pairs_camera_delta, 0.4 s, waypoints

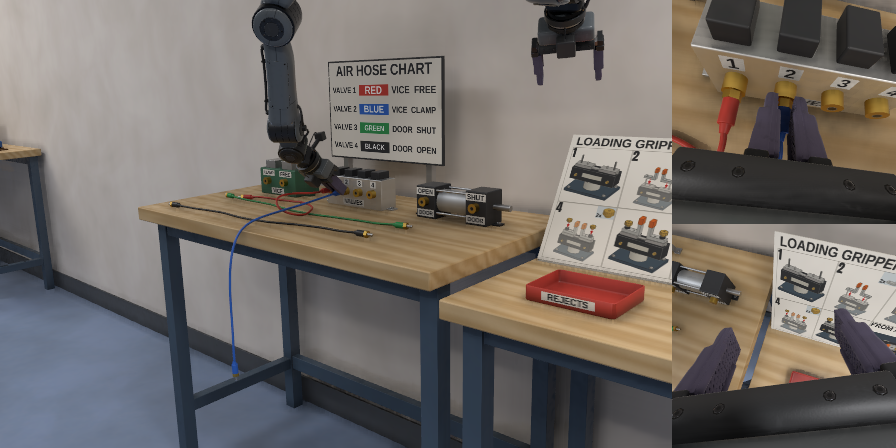R 445 -288 1301, 30 58 75, 93 -1 -37, 94. L 7 -99 1906, 57 48 66, 70 13 -70, 14. Base. Camera 1230, -4 -97 -22

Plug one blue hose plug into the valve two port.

R: position x=+0 y=+0 z=+0 | L: position x=-2 y=+1 z=-2 rotation rx=-0.1 ry=+0.1 rz=+0.1 grip=-14 | base forward=+0 left=+0 turn_left=+0.0
